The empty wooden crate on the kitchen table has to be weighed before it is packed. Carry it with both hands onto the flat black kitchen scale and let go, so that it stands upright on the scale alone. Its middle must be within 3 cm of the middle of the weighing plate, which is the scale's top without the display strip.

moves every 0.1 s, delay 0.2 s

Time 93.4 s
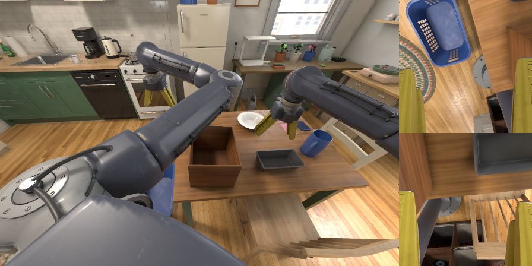C545 R582605351500600500599500486110e628558279 L449599398500600500599500486110e520552351

hold
Le501490499
Le502475498
Le501463497
Le499460496
Le497459496
Le494458495
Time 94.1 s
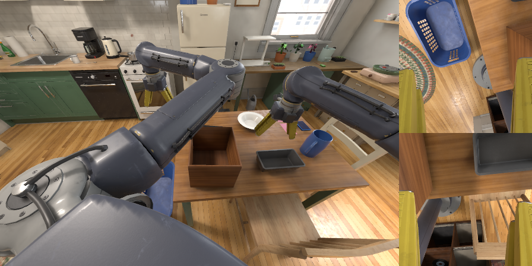C545 R582605351500600500599500486110e628558279 L449599398500600500599500486110e521543350

Le492458495
Le489458495
Le486459495
Le483459496
Le480460495
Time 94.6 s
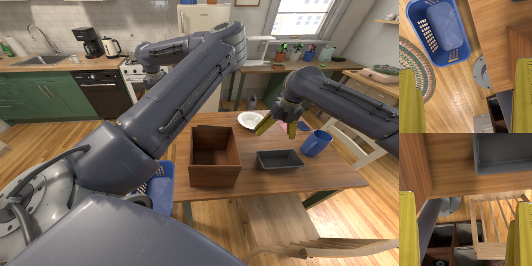C545 R582605351500600500599500486110e628558279 L449599398500600500599500486110e517522348

Le478461495
Le475463496
R497501499501500500460 L502501498500500500460e478469495
R490504497502499500460 L511505493500499499460e492482494
R481508494504498500460 L521510487501498497460
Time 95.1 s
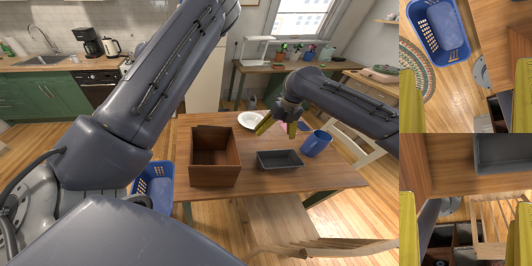C545 R582605351500600500599500486110e628558279 L449599398500600500599500486110e506502346

R473511491507497500500 L531515482501497496460
R467513489508496500500 L537518478501496496460e524503486
R464514489509496500460 L541520476501496495465
R463514489509496500460 L540520476501496495500
R463515488508496500470e492521503 L540520476500497495500e523506485
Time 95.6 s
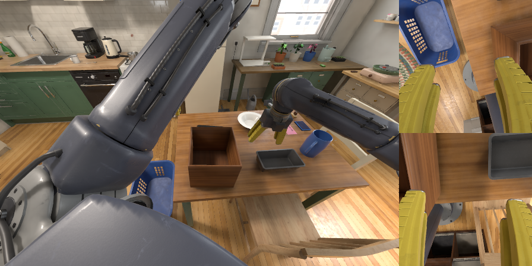C545 R569610347500599510600501491086e628563278 L463605390505600502599495491065e510498341

R465514488508496500500e490522504 L540520476500497495500e521506485
R467513490508496499500 L536518478501497494500e519506486
R471511491508497499500 L531516481501497495500e517507488
R478509493506497500500 L524512486500497496500e512505491
R485506495504498500500 L518509490500498497500e508503494
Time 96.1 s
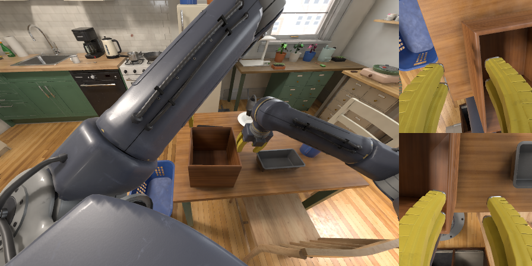C545 R551617342500597525600500498051e623573280 L482615378514599504599486496051e522501333

R492503498502499500500 L509504495
hold
L500500500
hold
R500504500 L500504500
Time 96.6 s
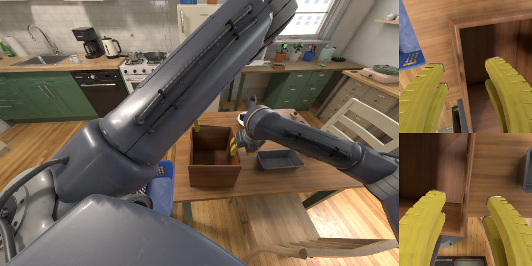C545 R546619340500595530600500500051e621577281 L488618375517598505599483499051e527503329

R500515500 L500515501
R500527499 L500527501
R500535499 L500536501e501527516
R500535500500501500479 L500537500500500500479
R500530500 L500531500
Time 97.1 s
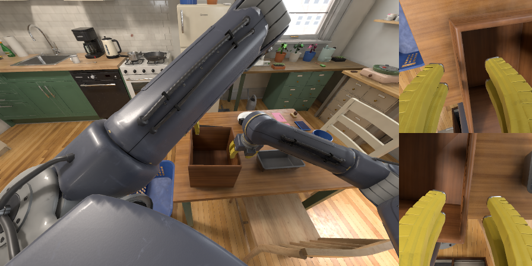C545 R546626340500595530600500500051e620581280 L489626375517598504598483499051e527507332

R500522500e496521493 L500522500
R500511499 L500510500
R500503500
hold
R500500500500500500469 L500500500500500500465
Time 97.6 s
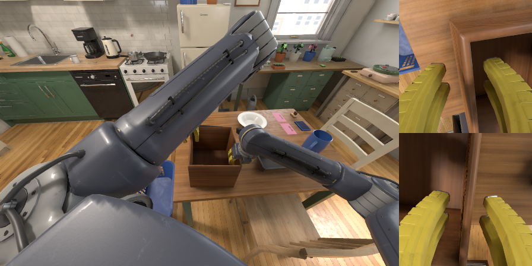C545 R546638340500595530600500499036e619593277 L489638375517598504598483499041e528518337

hold
hold
hold
hold
hold
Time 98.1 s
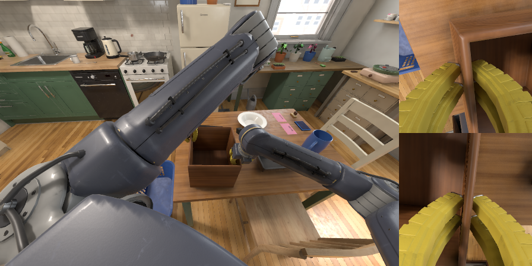C545 R546638340500595530600500499007e619593277 L489638375517598504598483499007e528518337

hold
hold
R500494500 L500495500
R500488500 L500488500
R500478501 L500479500
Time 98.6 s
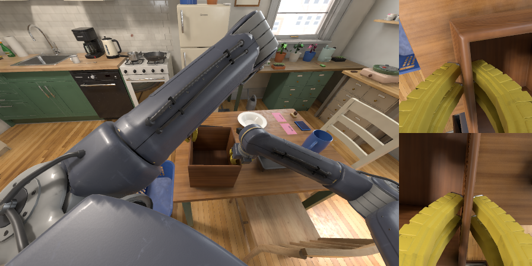C545 R546638340500595530600500499006e619592277 L489637375517598504599483499006e528518337

R499472500 L500473500e496476492
R500470500 L500470500
R500474500 L500473500
R500484500 L500483499
L500493500
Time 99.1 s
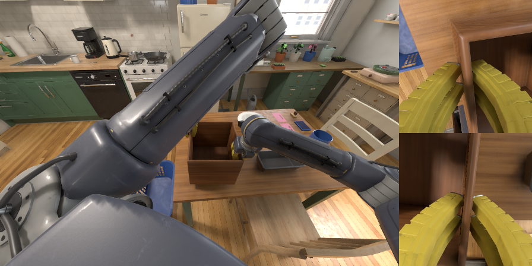C545 R546627339500595530600500499006e620584280 L488626375517598504599483499006e527510333

R500498500
R500498500
R500498502 L500499501
R502499510 L502499510
R504499521e493506504 L504499521
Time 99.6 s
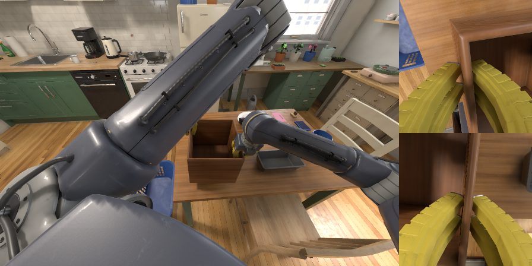C545 R546624340500595530600500499006e621580281 L488624375517598504599483499006e527507332

R507499534 L507499535e493507511
R508499543 L509498544e491510515
R510498551 L511498552e490514518
R511498555 L512498556501501500500e489518520
R511498557 L512499558e487521521
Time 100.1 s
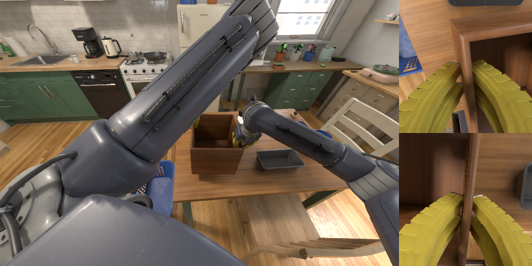C545 R549624355500596529600500499006e616582283 L492624390517598503599483499006e525510336

R511499557 L512499557e485523523
R511498557 L512499557e483525524
R511498557502501499500 L512498557
R510498554 L511499555e484537523
R509499551 L511500552
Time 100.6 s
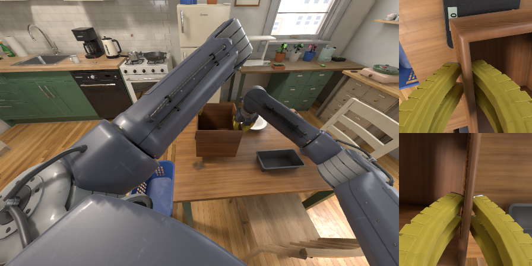C545 R555624384499596529600501499006e601582293 L498624419516599503599484498006e518522347

R509502544 L509504544
R507505537 L508506537
R505509525 L506510525
R503511516 L504512516
R501508507 L502509507
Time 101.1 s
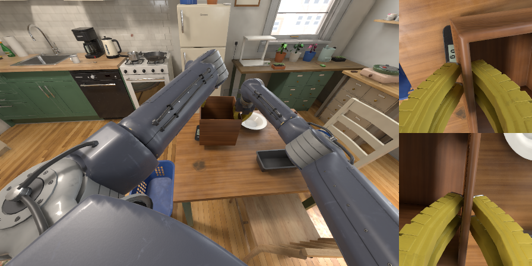C545 R560626406500596529600501498006e578573303 L502626442516599503599484498006e508540358

R500502503
L500498500500500499500
R500498500
hold
hold
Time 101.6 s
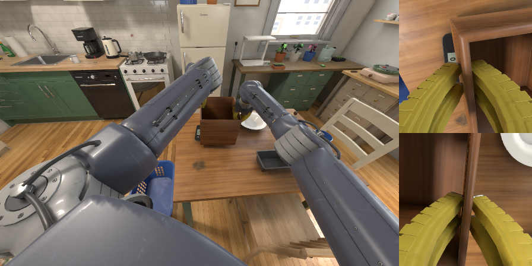C545 R560630409501595530600500498006e570571306 L503630445517598504599483497006e504545361

R499503499 L499503499
R498507499 L499507499
R499508500 L499509499
R500505500 L500506500
R500502500
hold
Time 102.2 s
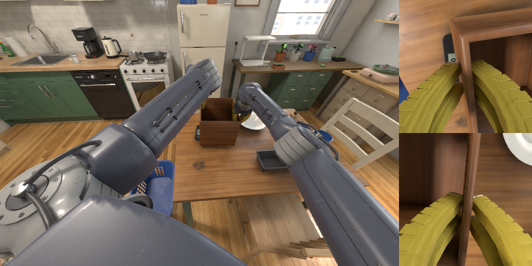C545 R560632409501595530600500498006e569573305 L502632445517598504598483497006e504547361

hold
hold
R499501500500500500540 L500501499500500500540
R499501500500500500540 L499501499500500500540
R499500500500500500540 L500501499500500500540
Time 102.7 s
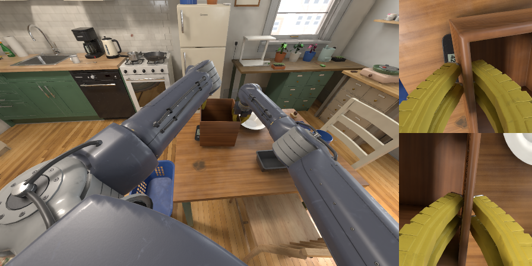C545 R560633409501595530600500498006e569573305 L503633445517598504598483497006e504548362

R500500500500500500540 L500501500500500500540
R501500500500500500530 L500501500500500500540
R501501500 L500500500500500499532
hold
hold
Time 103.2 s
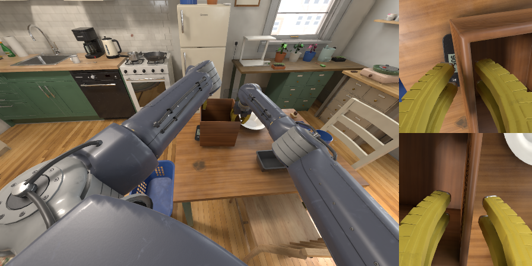C545 R560633409501595530600500498046e569573306 L503633445517598504599483498032e504548361

R500494500 L500494500
R500483500 L500483500
R500469500 L500469500
R500458500 L500459500e501472496
R504455499 L496455500e498469497
